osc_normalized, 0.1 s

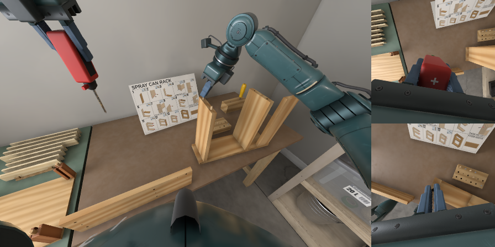R 532 -72 346, 23 31 -92, 81 -59 0, 6. L 443 262 494, 26 0 -96, 1 -100 0, 42. Base. Head 0 42. Camera 112 0 570, 74 0 -67, 0 -100 0

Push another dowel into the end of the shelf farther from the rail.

[0.001, 0.005, -0.001, 0.000, 0.000, 0.000, 0.62, 0.000, 0.000, 0.000, 0.000, 0.000, 0.000, 0.42, 0.000, 0.000, 0.000, 0.000, 0.000]
